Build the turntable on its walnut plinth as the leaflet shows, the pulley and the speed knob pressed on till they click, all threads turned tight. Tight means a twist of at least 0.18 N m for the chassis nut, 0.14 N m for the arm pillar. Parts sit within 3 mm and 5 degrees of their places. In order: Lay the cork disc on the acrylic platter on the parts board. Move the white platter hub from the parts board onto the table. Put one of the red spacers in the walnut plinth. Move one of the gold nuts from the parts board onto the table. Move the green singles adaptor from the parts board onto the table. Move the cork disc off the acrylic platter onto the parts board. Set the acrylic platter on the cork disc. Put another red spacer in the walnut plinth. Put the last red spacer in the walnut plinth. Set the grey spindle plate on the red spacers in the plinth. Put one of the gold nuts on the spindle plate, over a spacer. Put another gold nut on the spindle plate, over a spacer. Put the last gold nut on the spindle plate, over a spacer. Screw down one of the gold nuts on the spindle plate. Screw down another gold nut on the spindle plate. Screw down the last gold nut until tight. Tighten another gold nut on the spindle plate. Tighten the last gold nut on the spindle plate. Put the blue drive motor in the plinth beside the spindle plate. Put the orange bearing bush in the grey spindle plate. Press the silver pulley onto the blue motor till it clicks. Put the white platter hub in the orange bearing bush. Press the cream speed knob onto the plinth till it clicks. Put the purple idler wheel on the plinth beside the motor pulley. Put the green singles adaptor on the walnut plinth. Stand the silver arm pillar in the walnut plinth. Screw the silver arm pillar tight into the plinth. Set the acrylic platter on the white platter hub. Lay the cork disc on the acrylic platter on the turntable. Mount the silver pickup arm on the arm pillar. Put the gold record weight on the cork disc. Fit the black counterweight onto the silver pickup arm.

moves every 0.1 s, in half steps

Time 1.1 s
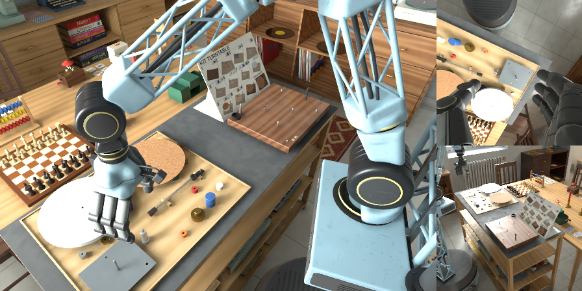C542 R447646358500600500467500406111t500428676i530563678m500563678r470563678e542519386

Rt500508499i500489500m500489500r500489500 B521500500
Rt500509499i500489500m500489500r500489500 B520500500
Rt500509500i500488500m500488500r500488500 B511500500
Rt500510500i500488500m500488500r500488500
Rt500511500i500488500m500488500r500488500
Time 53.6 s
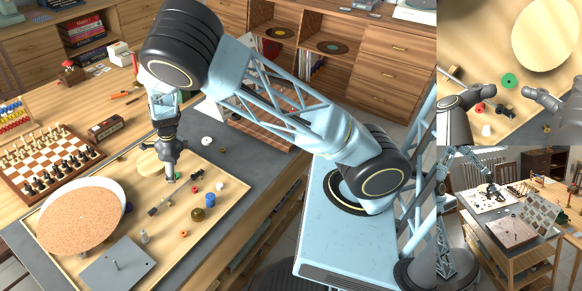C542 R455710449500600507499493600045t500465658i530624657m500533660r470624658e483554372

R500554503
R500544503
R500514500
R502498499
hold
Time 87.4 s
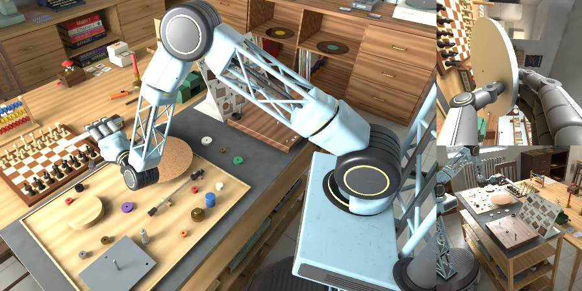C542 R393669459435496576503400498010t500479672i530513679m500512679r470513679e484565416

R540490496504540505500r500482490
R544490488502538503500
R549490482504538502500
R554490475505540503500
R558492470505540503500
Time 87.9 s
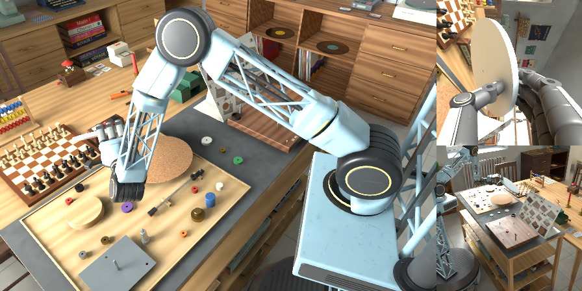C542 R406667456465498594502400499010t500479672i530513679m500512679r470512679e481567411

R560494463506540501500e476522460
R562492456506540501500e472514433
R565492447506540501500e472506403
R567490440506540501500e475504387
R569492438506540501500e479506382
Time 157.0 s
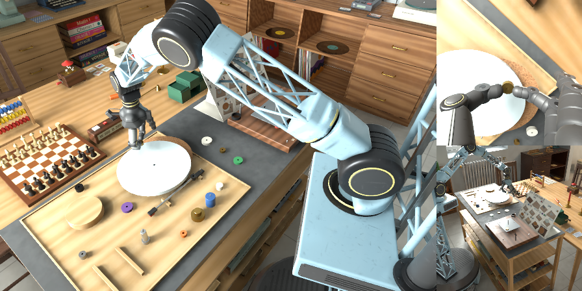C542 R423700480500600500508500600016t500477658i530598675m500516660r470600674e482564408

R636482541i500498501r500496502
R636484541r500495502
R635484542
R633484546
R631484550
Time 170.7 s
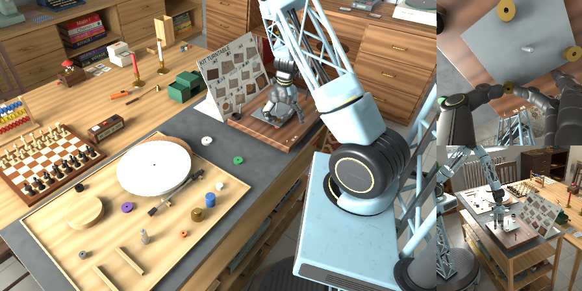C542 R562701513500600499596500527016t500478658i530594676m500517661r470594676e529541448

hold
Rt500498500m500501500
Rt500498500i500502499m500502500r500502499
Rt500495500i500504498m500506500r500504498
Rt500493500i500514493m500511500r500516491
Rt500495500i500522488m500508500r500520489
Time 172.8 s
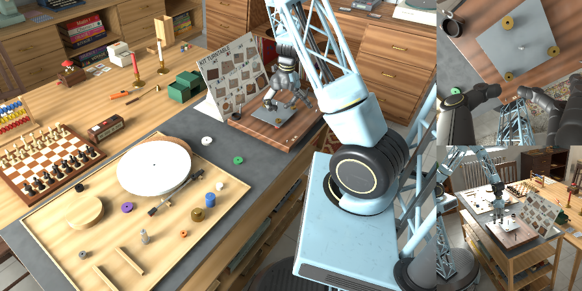C542 R562686513500600499596501527025t500475661i530616663m500524662r470617664e530534439

Rt500510503i500487508m500495502r500487509
Rt500512501i500487508m500494502r500487508
Rt500513500i500487507m500494502r500487508
Rt500509500i500486507m500494502r500486507
Rt500505501i500486506m500494502r500486507
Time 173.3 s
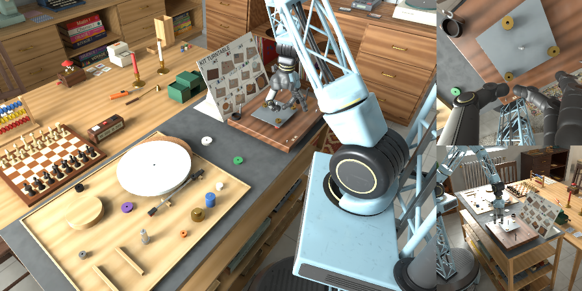C542 R562686513500600499596501527003t500489664i530597675m500516665r470598676e530534439

Ri500486506m500494501r500486506
Rt500500501i500486505m500494501r500486505
Rt500500502i500486504m500494501r500486505
Rt500500502i500485504m500494501r500485504
Rt500500501i500485503m500496501r500485504
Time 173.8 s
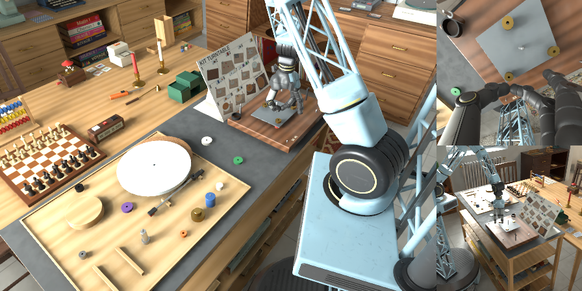C542 R562686513500600499596501527000t500490667i530576682m500510668r470576684e530534439

R499492498500488500500t500500501i500485503m500498502r500485503
R499478498502466499500t500499502i500485502m500499502r500485502
R500480500502446499500t500494506i500485501m500500503r500485502e520480487
R500498500502434499500t500493507i500485501m500501503r500485501
R498514501500430497500t500494505i500485500m500502503r500485501
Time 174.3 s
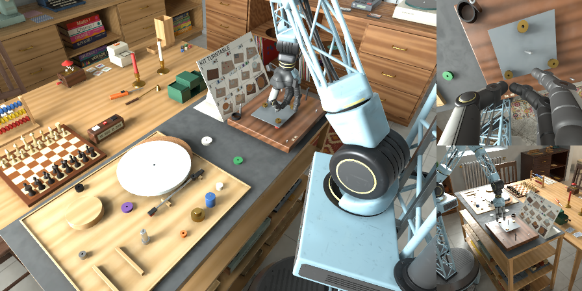C542 R562683512500600500585500553001t500486673i530555685m500510673r470556688e535530437

R500518500500430497500i500485500m500503503r500485500
R499516498502430499500i500485499m500504503r500487499
R500516500503430500500i500486498m500504503r500491499
R502518499501438502500i500486498r500493499
R500518497500454500500i500489498r500494499
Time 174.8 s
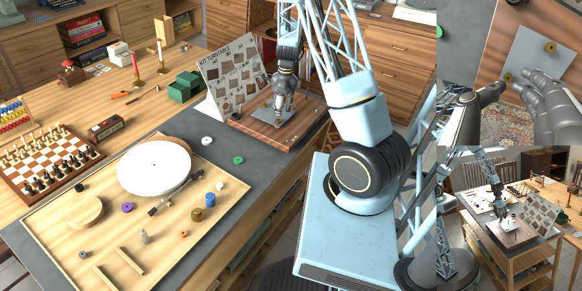C542 R562688512501600502530498595011t500482676i530530684m500516678r470535687e544528441

R499518498502466499500i500491498r500495498
R500518500502470499500i500494498r500496498
R500514500500476500500i500496498r500496498
R500508500i500497498r500495498
Ri500497498r500495498
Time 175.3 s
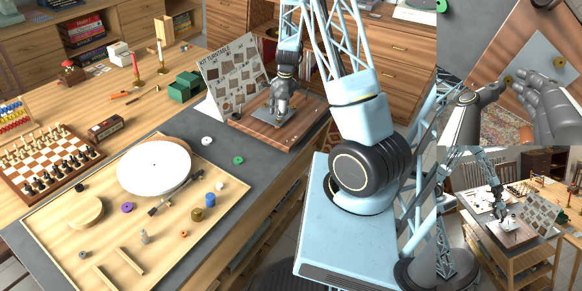C542 R562692512501600502507498600011t500482676i530520681m500516678r470528684e547529444

Ri500497498r500495498
Ri500497498r500496498
Rr500496498
R502502499r500496498
R500522497r500496498
R499540498501506502500r500496498
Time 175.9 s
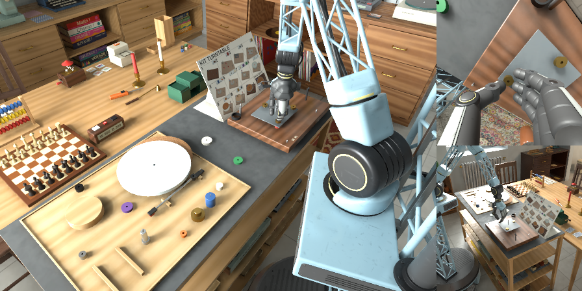C542 R562694512501600503507497600012t500481676i530516678m500516678r470520680e547530445

R499532498501544502500r500497498
R502512499500584503500
R500512497501604504500t500501500m500502502
R502512499501608504500t500501500m500501502
R500512497498608504500t500502500m500500502e438530495
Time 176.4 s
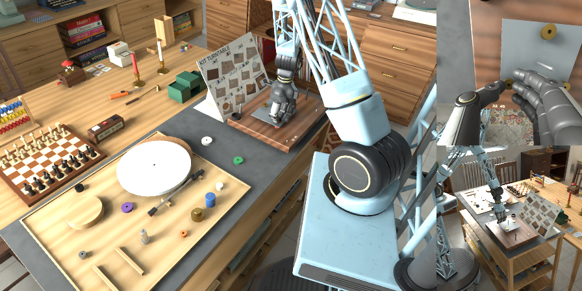C542 R562696512500600504570498572012t500481676i530516678m500516677r470517679e538534446

R500512497498606504500m500499502e436534497
R500512497500604503500
R499512496500600503500
R496514495498600504500
R498514497498598504500
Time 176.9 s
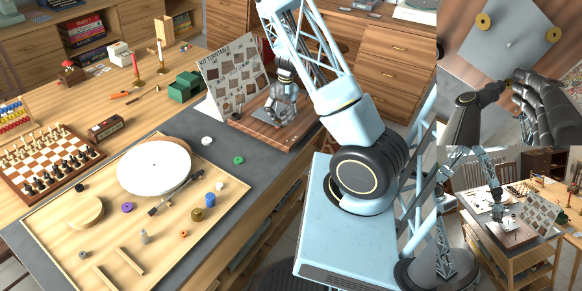C542 R563696512500600504599501485011t500481676i530516678m500515678r470517679e523541443

R496514495498596504500
R495514497501594504500
R495514497501592504500
R496514498498590504500
R494504499498562504500
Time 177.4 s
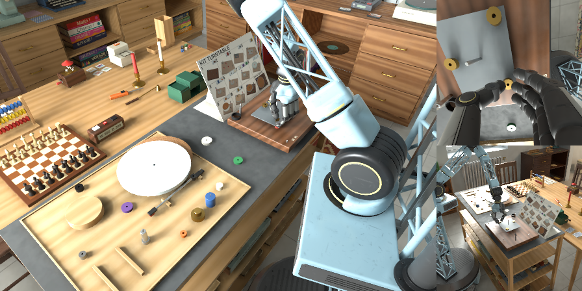C542 R563696512500600504560503420010t500480676i530516678m500514677r470517679e512549441

R494492499
R497490500502474499500t500500499m500502500e508488494
R500494503500434497500m500503500e524478501
R501498502500412497500t500499500m500502499
R501500502500406497500m500501500
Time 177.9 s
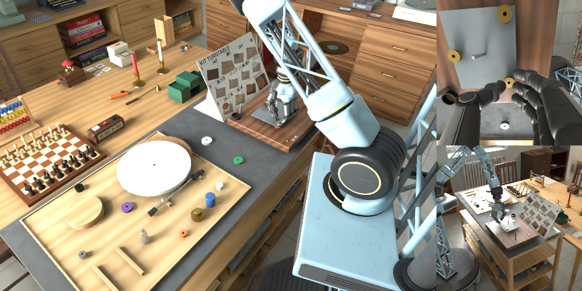C542 R562695512500600503570502428012t500481675i530516678m500517678r470517679e516545441

R500498500500406497500
R498498501500406497500m500499500e543474507
R500500500500404497500
R500500500500404497500
R500498500499402496500
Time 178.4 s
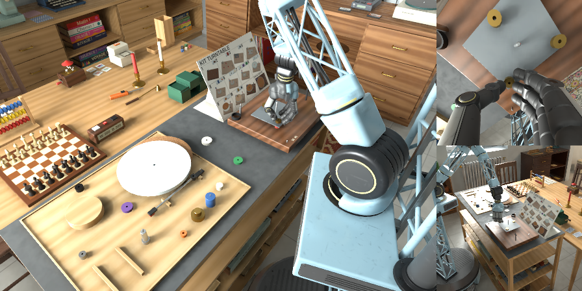C542 R562695512500600504599500517012t500481676i530516678m500516678r470517679e528538443

R500498503499400496500
R498500501500400497500
R500500500500398497500
R500498500499394496500
R497500500499392496500
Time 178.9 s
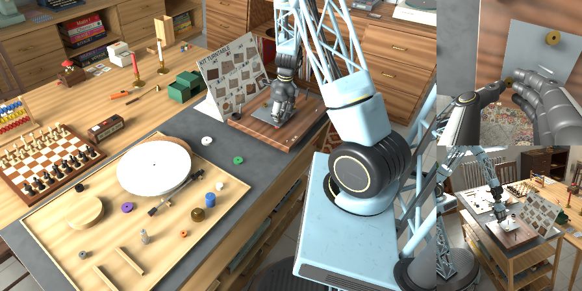C542 R562695512500600503543497590012t500481676i530516678m500516678r470517679e542532445

R498500501500392497500
R502500499499392498500
R502498499499390496500
R497498500499388496500e545490508
R497500500499388496500
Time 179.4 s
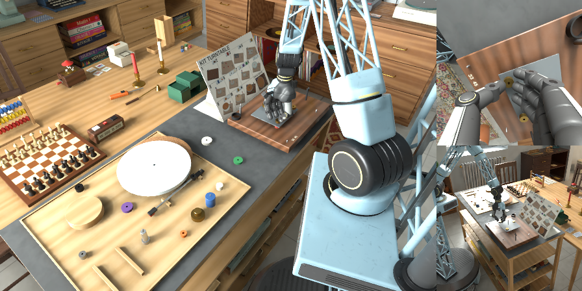C542 R562695512501600503445498584012t500481676i530516678m500516678r470517679e556528447

R500502500500388497500
R502500499500386497500
R500498497499386496500
R499498498499386496500
R500500500499386496500
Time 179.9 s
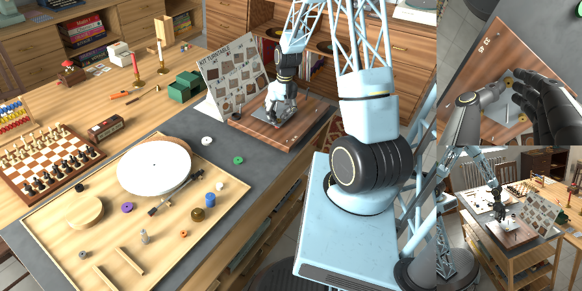C542 R562695512501600503400501493012t500481676i530516678m500516678r470517679e570527450

R503500500500388497500
R502500499500388497500e549502507
R500500500499386496500
R500500500499386496500
R502500499500388497500
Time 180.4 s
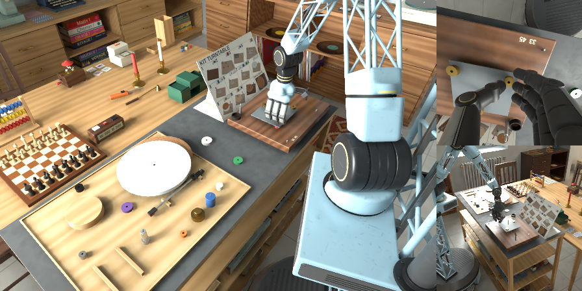C542 R562695512501600504457504410012t500481676i530516678m500516678r470517679e583528452

R502500499500392497500
R500508500500424497500
R500520500
R499520498500528503500
R498512501500578503500m500501501
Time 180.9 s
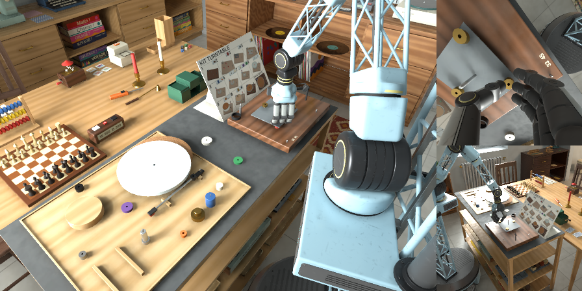C542 R562697511500600504502504400011t500481676i530516678m500516677r470517679e590530454

R498510501500574503500t500501500m500502502
R498508501500538500500
R502508499500512500500m500500502
Rt500501501m500498501
Rm500495500
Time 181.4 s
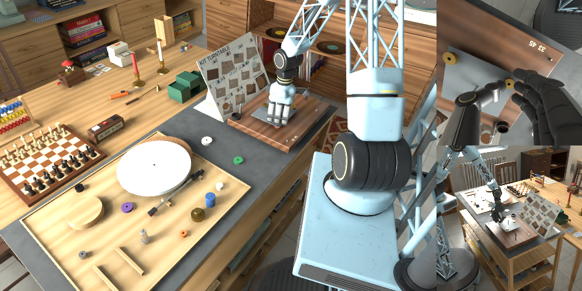C542 R562697512500600504469504405015t500481676i530516678m500520680r470517679e585529454

R502508499498536501500m500492497
R502508499500582503500
R499508498501608504500t500499500m500497498
R499508498499616506500m500496497
R502508499498618504500t500500499m500496497e441504496
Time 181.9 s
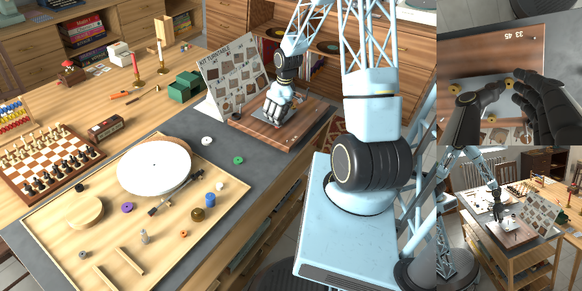C542 R562697512500600505416503446015t500480676i530516678m500518679r470517679e576528452

R502508499498618504500m500494497e438506495
R499506498499618506500t500502500m500492497e442506497
R500506497499618506500m500490497
R499508498498618504500t500504501m500491498
R499508498498618504500
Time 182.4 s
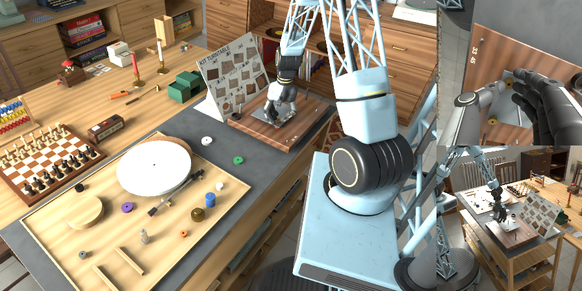C542 R562697512500600503412499547013t500480676i530516678m500516677r470517679e561529450

R499508498499616506500t500501500m500500501
R499508498501616504500t500502500
R499510498501616504500t500503499m500501501
R497510500501614504500
R497508500501612504500t500503499m500498501
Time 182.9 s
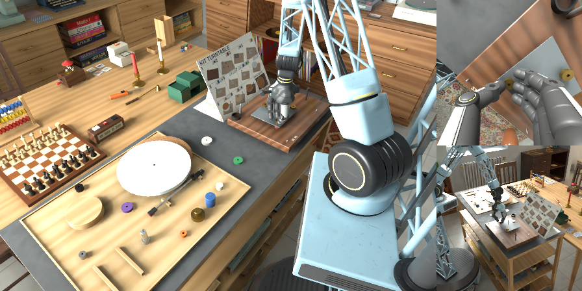C542 R562697512500600503496497600014t500481676i530516678m500518678r470517679e548531448

R497508500500612503500m500497500
R498508501500612503500
R498510501501608504500
R498508501501606504500e442528495
R500508500501604504500
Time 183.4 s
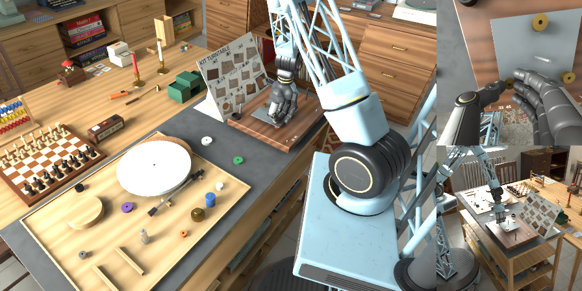C542 R562697512500600503576498565013t500481676i530516678m500518679r470517679e534536445

R497510500500604503500
R500510500500602503500
R498508501500598503500t500500501m500498499
R499508498500596503500m500497499
R499508498501596504500m500496499
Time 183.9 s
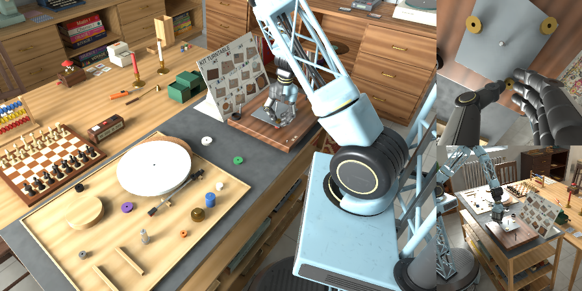C542 R562697512500600503596501472014t500480676i530516678m500518678r470517679e520543443

R499510498500594503500t500502500m500495499
R499508498500594503500m500494499e448540495
R497508500500594503500t500504499m500493499
R498502501501570502500t500505498
R500490500500534500500
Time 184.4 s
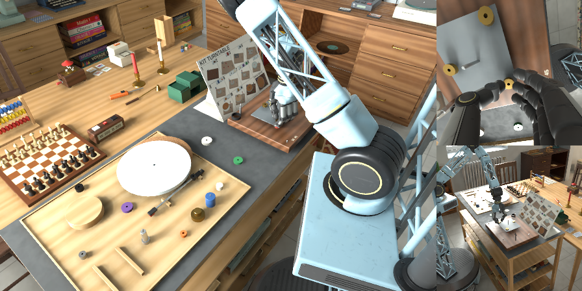C542 R562697512499600504548504412013t500480676i530516678m500516678r470517679e510550441

R500486500500488500500t500501500m500500499
R498490501500442497500m500503500
R501496502500416497500
R500498503500408497500t500499500m500502501
R500500503500406497500e541472506
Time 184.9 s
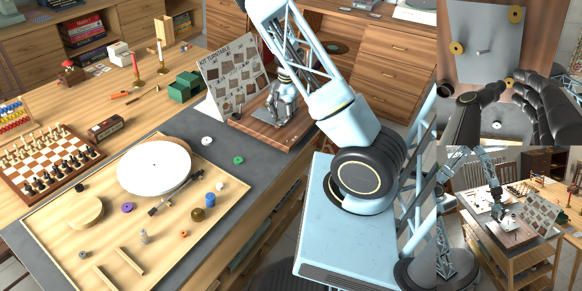C542 R562695512499600503584502446012t500482676i530516678m500517678r470517679e517544441

R500500500500406497500
R500498500500406497500m500499500
R501498502500404497500
R501498502500402497500
R498500501500402497500
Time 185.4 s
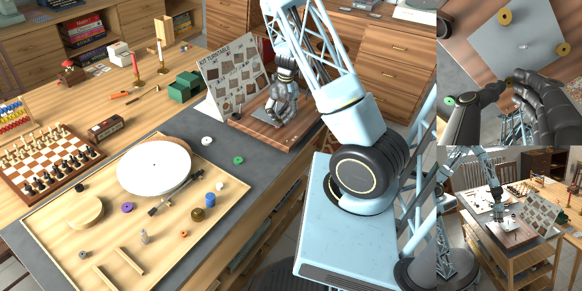C542 R562695512499600503597500523012t500481676i530516678m500517678r470517679e530537443

R500500500499400496500
R500500500499398496500
R500500500500396497500
R500498500500392497500
R500498500500392497500e546486507
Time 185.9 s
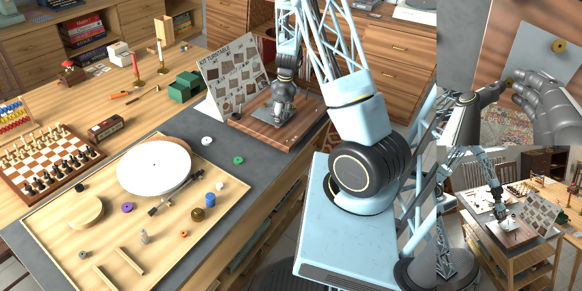C542 R562695512500600503528497596012t500481676i530516678m500516678r470517679e544532446

R498500501500392497500
R499500498499390496500
R500500500499388496500
R499498498499388496500
R500500500500386497500
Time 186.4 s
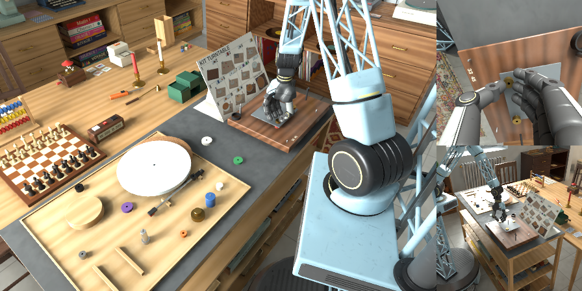C542 R562695512501600503440498580012t500481676i530516678m500516678r470517679e556529448

R500500500500386497500
R500500500499388496500
R499498498500416497500
R500498500500460500500
R500500500
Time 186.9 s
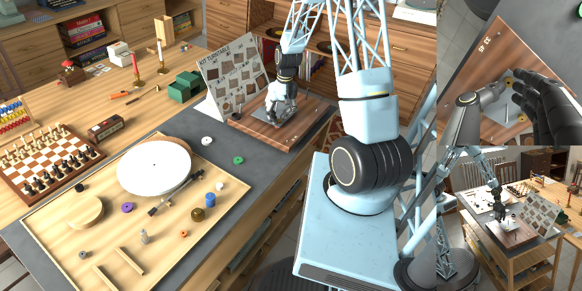C542 R562695512500600504400500501012t500481676i530516678m500516678r470517679e568527449

hold
hold
R502500499500472497500
R502500499500426497500
R500500500500396497500
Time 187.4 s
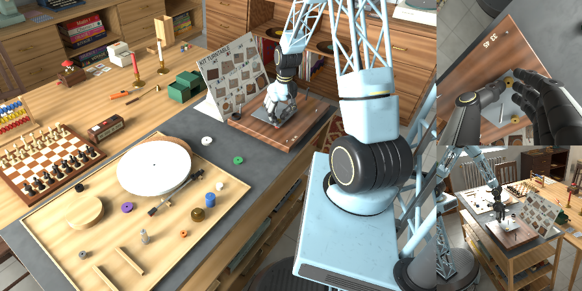C542 R562695512501600503403501476012t500481676i530516678m500516678r470517679e571527450

R503498500500388497500
R502498499499386496500
R499500498499386496500e546504507
R500500500500386497500
R502500499500386497500
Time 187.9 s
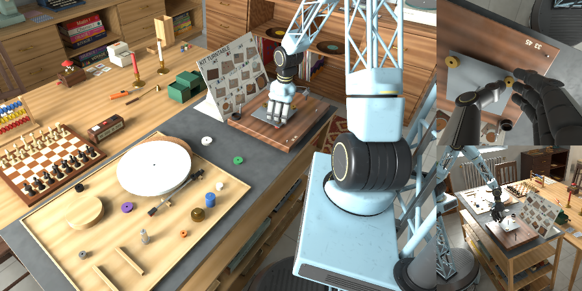C542 R562695512500600503473503404012t500481676i530516678m500516678r470517679e585528452

R503506500500416497500
R500520500500462497500
R497522500500520500500
R498512501501576504500m500501501
R498512501501608504500m500502502
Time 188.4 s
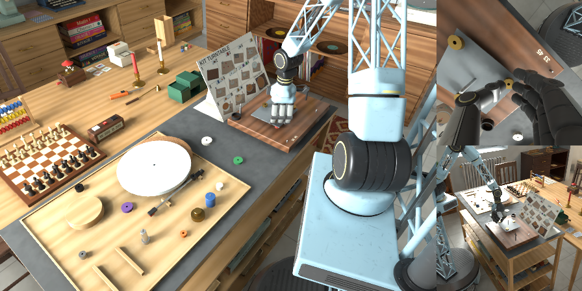C542 R562697511500600503497503400012t500481676i530516678m500516677r470517679e586530454

R500508500501616504500m500502502
R500508500501618504500t500500501m500500502
R502508499498618504500m500497500
R500508497498618504500t500500502m500493499
R500508497498618504500m500491497e438504495
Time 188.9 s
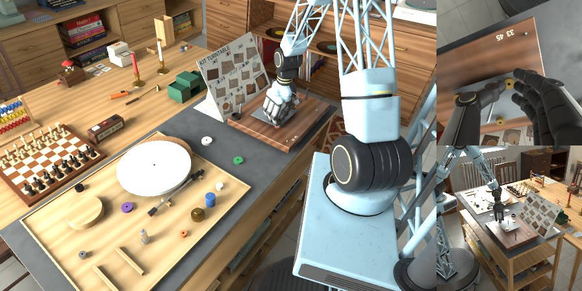C542 R562697512500600504407502463015t500481676i530516678m500519680r470517679e573529452

R499508498499618506500
R499508498499618506500t500502499m500497498
R499508498498618504500t500504497
R499508498498618504500t500506496m500498498
R496506498501616504500t500506496m500495497
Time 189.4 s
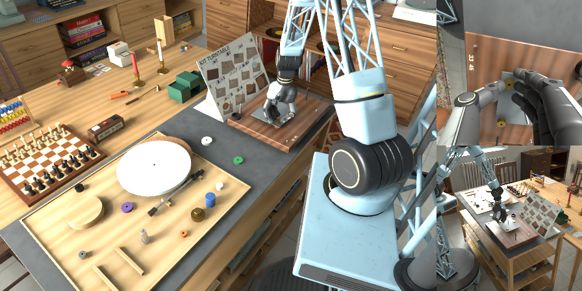C542 R562698512500600503422498563016t500480675i530516678m500519679r470517679e558530450

R497506500501616504500t500508497m500493497
R497504500501616504500t500508498m500490496
R497504500501614504500
R497504500501612504500
R498504501501612504500e437522494
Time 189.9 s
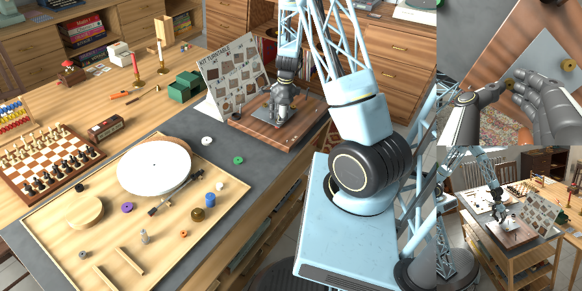C542 R562698512500600503514497599015t500482675i530516678m500520678r470517679e545533447

R497506502501612504500t500499502m500494500
R497506502500610503500t500499503m500493500
R498504501500606503500t500499503m500493500
R498506501501604504500t500501502m500491499
R499506498501604504500t500505500m500489497
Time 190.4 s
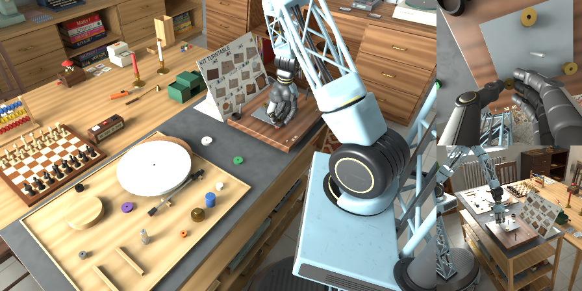C542 R562698512499600503590499543018t500478678i530516678m500519680r470517679e530538445

R499506498500602503500t500508498m500488496
R499508498500598503500
R499508498500596503500
R499506498500596503500t500505495m500496497e447536491
R499506498500596503500t500504495m500495497
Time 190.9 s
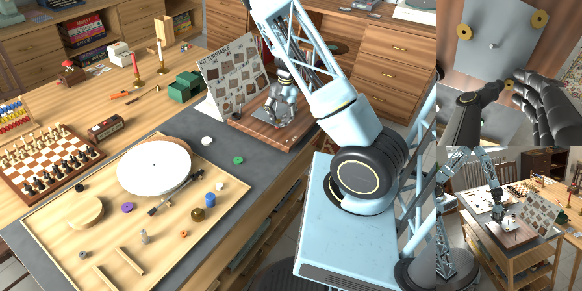C542 R562698512499600503590502457017t500478678i530516678m500519679r470517679e517546443

R498506497501594502500m500494497
R499504498500594503500t500509494m500491497
R497496500500574503500t500512494m500490498
R497484500501538502500t500516495m500492499
R500480500502492499500
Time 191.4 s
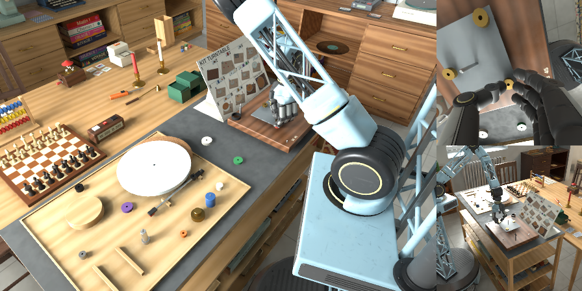C542 R562697511500600503545503411006t500486672i530516678m500515677r470517679e509551440

R498488501502446499500t500496505m500501501e519478498
R500498503500418497500m500505502
R501500502500410497500t500491504m500505501
R500498500500408497500t500496501m500502500
R498498501500408497500
